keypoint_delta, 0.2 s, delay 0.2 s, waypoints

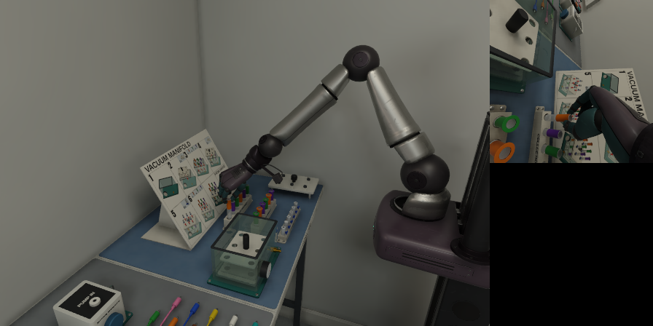R -61 533 946, -25 90 36, -83 0 -56, 3, tips 15 33 124, 16 58 125, 6 44 72, -10 40 63, -21 39 57. Base. Camera 643, 0 39 92, 100 1 0

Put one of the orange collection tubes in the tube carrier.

R518422488472501482486501480t501512496i502489496m500500496r500500496l500501497 B499500500
